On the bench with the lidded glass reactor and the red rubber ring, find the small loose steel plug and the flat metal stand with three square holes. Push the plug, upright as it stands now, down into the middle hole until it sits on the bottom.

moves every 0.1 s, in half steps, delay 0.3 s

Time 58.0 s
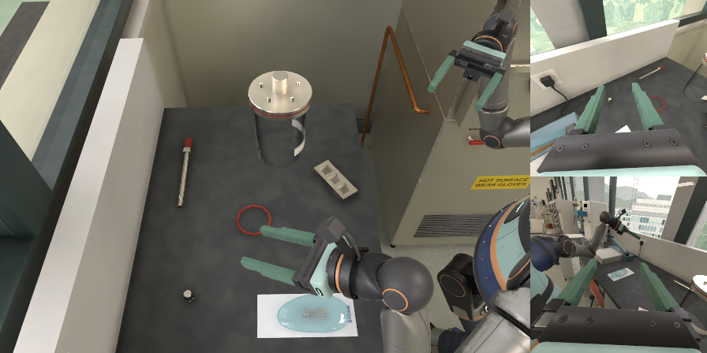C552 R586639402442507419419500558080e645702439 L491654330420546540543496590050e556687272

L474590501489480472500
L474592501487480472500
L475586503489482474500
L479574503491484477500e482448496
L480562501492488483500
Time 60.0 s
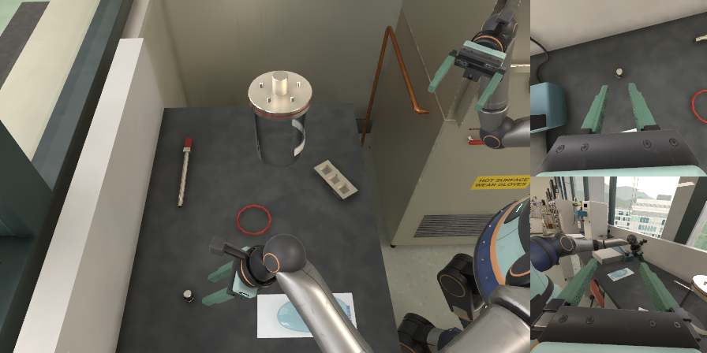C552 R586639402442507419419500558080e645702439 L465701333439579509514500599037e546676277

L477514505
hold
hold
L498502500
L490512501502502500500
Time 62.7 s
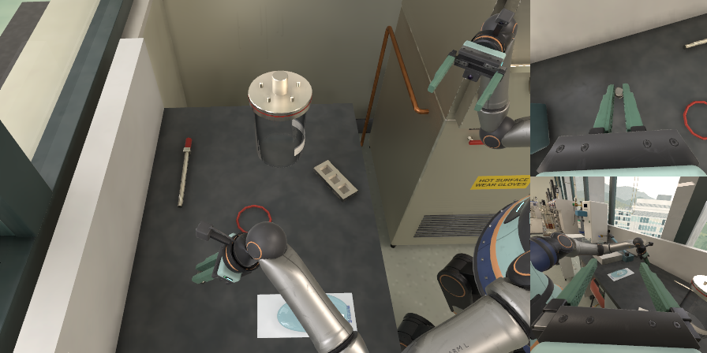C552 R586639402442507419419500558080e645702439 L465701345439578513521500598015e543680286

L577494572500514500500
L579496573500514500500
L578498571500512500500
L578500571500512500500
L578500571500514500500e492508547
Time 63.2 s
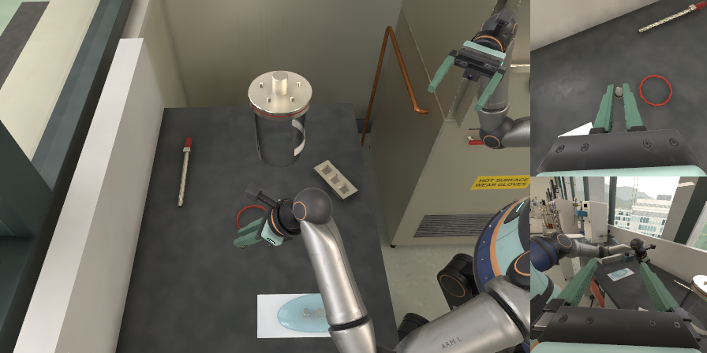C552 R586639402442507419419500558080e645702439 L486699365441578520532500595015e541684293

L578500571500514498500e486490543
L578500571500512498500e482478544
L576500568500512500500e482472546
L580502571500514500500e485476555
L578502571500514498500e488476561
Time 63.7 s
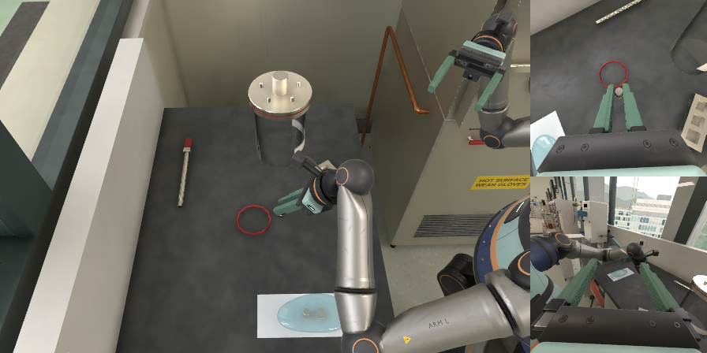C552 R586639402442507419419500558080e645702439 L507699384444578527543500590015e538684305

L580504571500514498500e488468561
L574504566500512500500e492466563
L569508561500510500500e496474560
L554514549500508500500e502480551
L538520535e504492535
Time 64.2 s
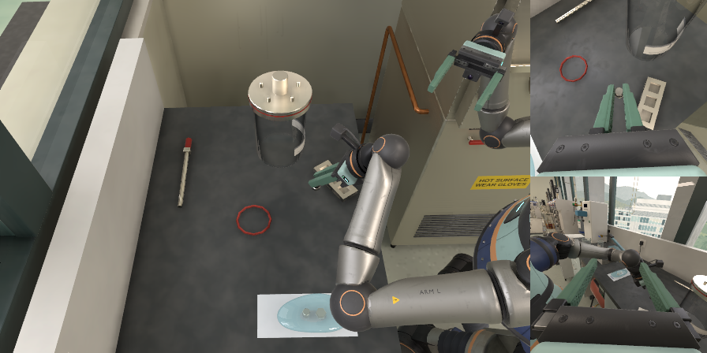C552 R586639402442507419419500558080e645702439 L528700404447578533554500584015e535676321

L523522521500502498500
L511514509
L504504502
hold
hold
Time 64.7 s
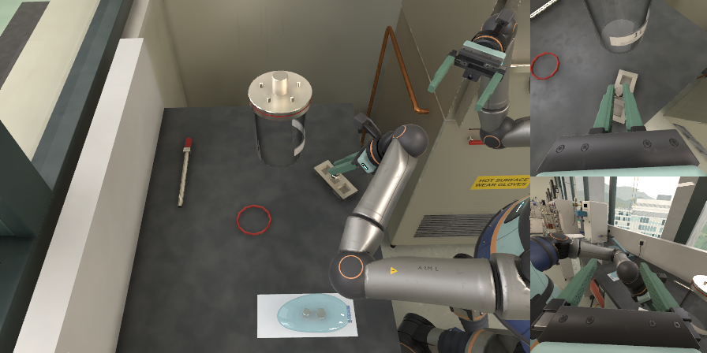C552 R586639402442507419419500558080e645702439 L537704412449579535557500582015e536675330

L502508502
L502514502
L502514502
L500510500
L500508500
L500508500
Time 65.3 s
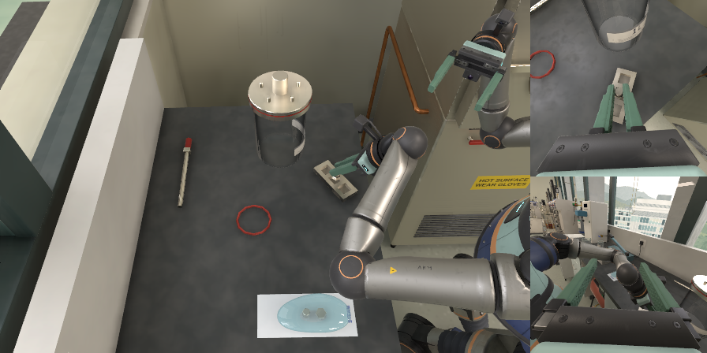C552 R586639402442507419419500558080e645702439 L537706413449579535557500582015e536676330

L500512500
L500514500
L500516500
L500516500
L500510500
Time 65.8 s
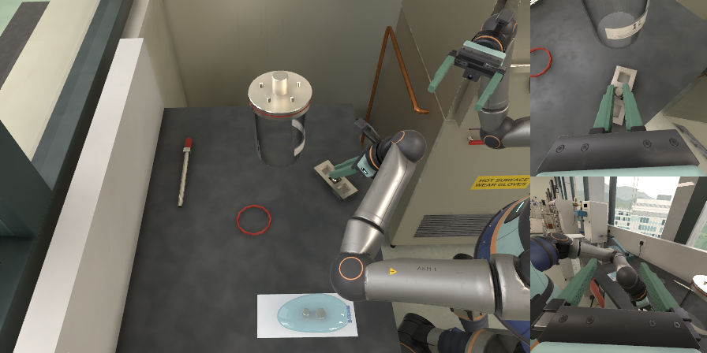C552 R586639402442507419419500558080e645702439 L537709413449579535557500582015e536677330

hold
hold
L500506500
L500502500498500500519
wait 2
L500498500
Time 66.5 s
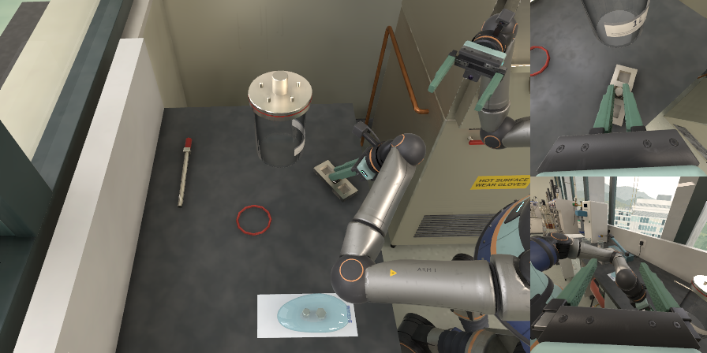C552 R587639402442507419419500558080e645702439 L537710413449578535557500582015e536678330

L500494498500500500505
L505478495
L513456492500500500504e491468505
L527436481e487438508
L538426473500500500505e485414506
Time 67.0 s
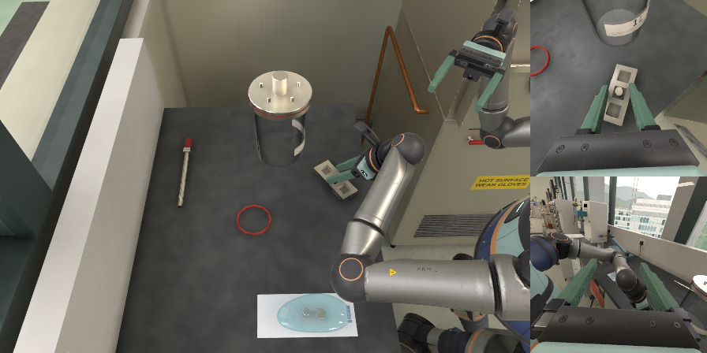C552 R586639402442507419419500558080e645702439 L538710413449578535557501582039e536677330

L545430467e488414500
L543442467e496424503
Re502502502 L538456473e499438504
L529468478e502454502
L516484488e502470500
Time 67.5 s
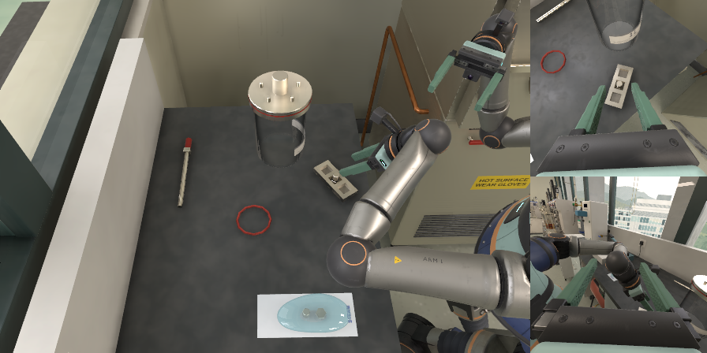C552 R586639402442507419419500558080e645702439 L546692407449578536557500582048e533657331

Le502492502
L500500500
hold
hold
hold
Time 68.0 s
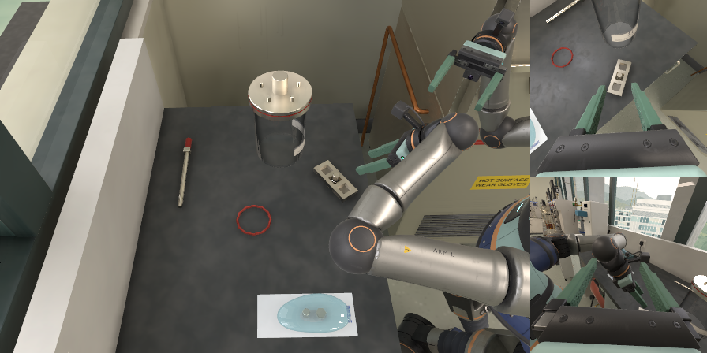C552 R586639402442507419419500558080e645702439 L552687403449578535557500582048e533651331

hold
hold
hold
hold
hold
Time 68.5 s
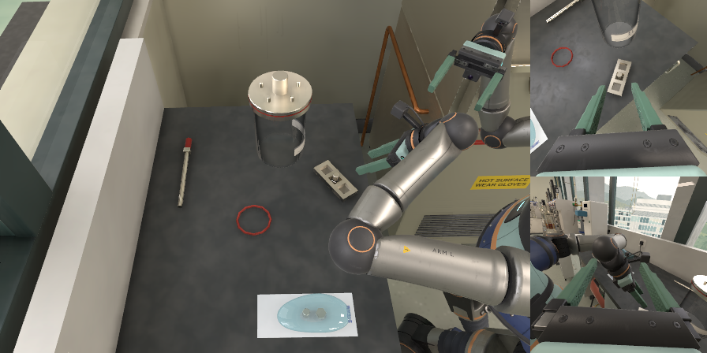C552 R586639402442507419419500558080e645702439 L552687403449578535557500582048e533651331

hold
hold
hold
hold
hold
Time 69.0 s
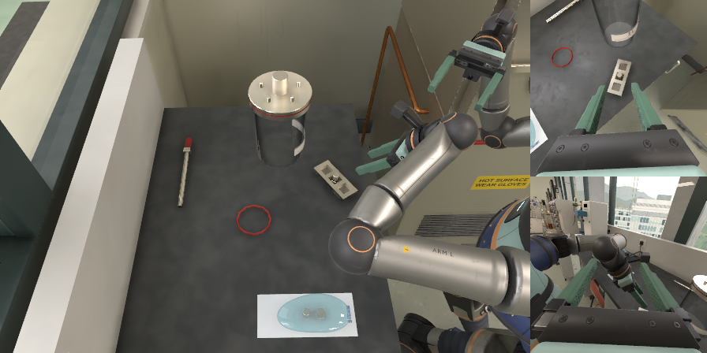C552 R586639402442507419419500558080e645702439 L552687403449578535557500582048e533651331

done
